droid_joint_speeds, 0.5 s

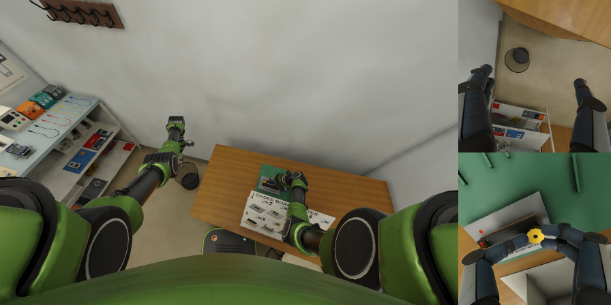R joints 24 5 61 43 -63 82, 458 -316 43, 0 -3 -100, -58 -81 2, 17, tips 0 -17 129, 12 17 131, -12 15 130. L joints 8 39 37 -6 -116 -9, 595 305 205, 0 0 -100, -100 0 0, 126, tips 0 75 145, 12 -74 147, -12 -74 147. Torso joints 822. Base. Camera 102 2 1062, 52 2 -86, 3 -100 0

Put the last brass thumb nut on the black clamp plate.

[-0.05, -0.06, 0.07, -0.05, 0.28, 0.41, 0.83, 0.000, -0.025, 0.010, 0.000, 0.027, 0.011, 0.000, 0.021, 0.007, 0.00, 0.00, 0.00, 0.00, 0.00, 0.00, 0.00, 0.000, 0.000, 0.000, 0.000, 0.000, 0.000, 0.000, 0.000, 0.000, 0.000, 0.000, 0.000, 0.000]
